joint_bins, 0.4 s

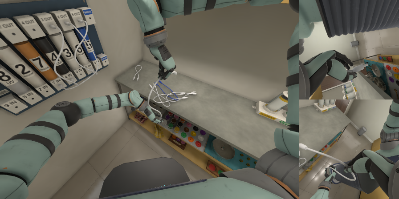R joints 128 47 -101 98 -85 120 -13, 379 -95 1266, 25 14 -96, -75 -60 -28, 0, tips 11 38 105, 14 44 106, 5 38 53. L joints 68 21 -83 71 -56 63 9, 378 -116 962, 12 -76 -64, 98 20 -6, 19, tips 13 -24 104, 19 -56 105, 3 -56 105. Torso joints 364. Base. Head -8 48. Camera 85 -11 1491, 64 -9 -76, -14 -99 0

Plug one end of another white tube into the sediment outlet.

128 128 128 128 128 128 128 0 128 128 128 128 128 128 128 128 128 128 126 128 126 128 128 128 62 128 128 128 128 130 128 128 130 128 128 128 128 128 128 128
